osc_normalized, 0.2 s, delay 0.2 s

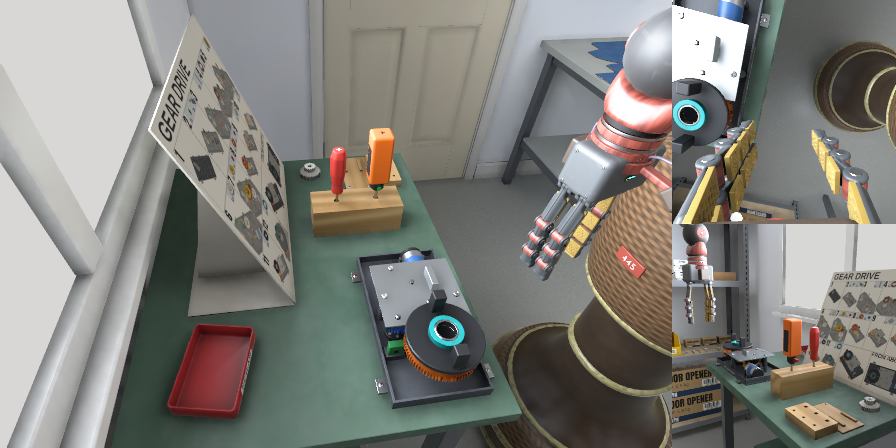R 455 66 203, 0 -1 -100, -97 -24 0, 61. Base. Camera 841 386 617, -15 -71 -69, -98 19 2

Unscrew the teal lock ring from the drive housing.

[-0.006, 0.089, -0.010, 0.004, -0.016, -0.128, 0.08, 0.000, 0.000, 0.000]
